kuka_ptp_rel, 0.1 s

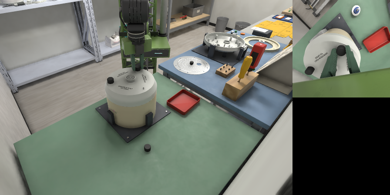R joints 2 23 120 0 37 162, 690 -16 179, 0 0 -100, -28 96 0, 25. Torso joints 568. Base. Camera 1347 -14 585, -75 4 -66, 5 100 0

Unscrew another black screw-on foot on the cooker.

PTP_REL {A1 -0.01, A2 0.01, A3 -0.01, A4 -0.04, A5 0.03, A6 -8.54}
GRIP(15.0)
